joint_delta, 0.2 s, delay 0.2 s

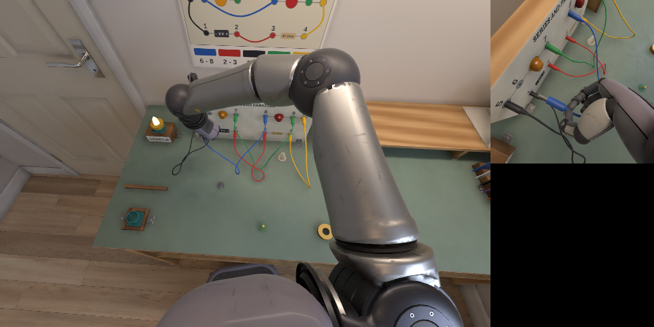R joints 111 3 53 81 102 65 12, 549 60 168, 49 39 -78, -26 -79 -56, 0, tips 14 29 90, 16 43 91, 5 38 53, -8 36 47. Torso joints 826. Base. Head -8 60. Camera 118 -10 682, 50 -7 -87, -14 -99 0

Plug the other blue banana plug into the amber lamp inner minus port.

R433479479412479468459500t501506498i501495497m500500500r500500500 B500500500 E499500
